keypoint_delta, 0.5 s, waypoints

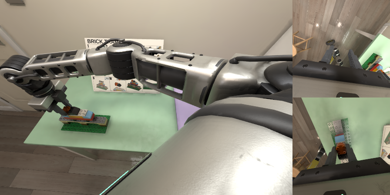R -343 399 242, 0 100 1, 7 -1 100, 30. L -464 288 -126, 0 100 0, -15 0 99, 46. Base. Head -37 53. Camera 534, 0 80 61, 100 0 0

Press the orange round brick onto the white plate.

R500501500498500484502500516 L499500501501501499501500499 B500500500
